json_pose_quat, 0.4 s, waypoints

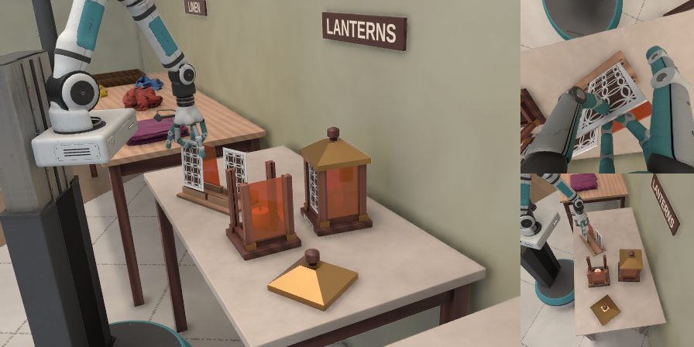R 320 269 193, 1 0 -100, 65 76 0, 1, tips 0 -8 132, 89 -29 145, 6 7 133, -6 7 134, -92 -30 144. Base. Camera 663 -1412 730, -6 93 -36, 100 4 -7
{"arm": {"position": [0.320, 0.269, 0.193], "rotation": [0.002, 0.347, 0.938, 0.002], "gripper": 0.001, "thumb": [0.000, -0.008, 0.132], "index": [0.089, -0.029, 0.145], "middle": [0.006, 0.007, 0.133], "ring": [-0.006, 0.007, 0.134], "little": [-0.092, -0.030, 0.144]}, "base": [0.000, 0.000, 0.000]}

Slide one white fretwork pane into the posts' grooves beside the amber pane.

{"arm": {"position": [0.352, 0.212, 0.257], "rotation": [0.002, 0.378, 0.926, 0.005], "gripper": 0.000, "thumb": [0.000, 0.005, 0.121], "middle": [-0.004, -0.006, 0.121], "ring": [0.003, -0.005, 0.120], "little": [-0.089, -0.029, 0.145]}}
